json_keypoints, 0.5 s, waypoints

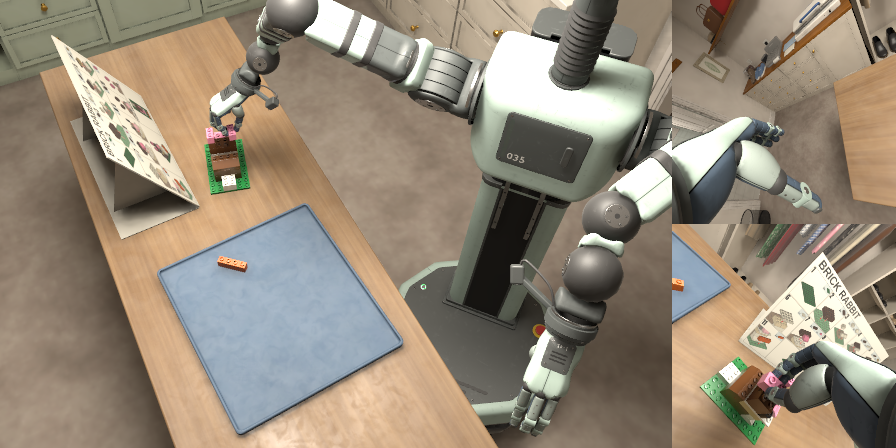R 134 -660 158, -1 1 -100, 64 -77 -1, 10, tips 12 25 104, 19 48 106, 4 49 105, -8 37 46. L 571 91 391, 0 0 -100, -100 0 0, 81, tips 13 10 103, 18 -89 104, 3 -89 105, -11 -90 102. Base. Camera 996 -12 1280, -53 -23 -82, -41 91 0
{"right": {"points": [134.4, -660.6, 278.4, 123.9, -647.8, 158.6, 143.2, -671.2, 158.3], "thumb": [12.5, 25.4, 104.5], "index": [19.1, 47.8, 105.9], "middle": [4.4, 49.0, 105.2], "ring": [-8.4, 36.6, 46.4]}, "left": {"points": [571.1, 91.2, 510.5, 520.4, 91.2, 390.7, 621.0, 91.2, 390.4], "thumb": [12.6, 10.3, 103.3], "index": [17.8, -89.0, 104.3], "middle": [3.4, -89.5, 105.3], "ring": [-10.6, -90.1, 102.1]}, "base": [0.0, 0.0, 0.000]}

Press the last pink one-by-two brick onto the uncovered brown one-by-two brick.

{"right": {"points": [115.1, -678.4, 266.2, 108.4, -669.2, 146.3, 120.1, -685.3, 146.0], "thumb": [15.9, 45.6, 97.4], "index": [16.9, 33.7, 99.9], "middle": [5.4, 42.0, 102.2], "ring": [-8.4, 36.2, 46.4]}, "left": {"points": [571.7, 91.4, 510.2, 521.0, 91.4, 390.4, 621.6, 91.5, 390.0]}, "base": [0.0, -0.1, -0.001]}
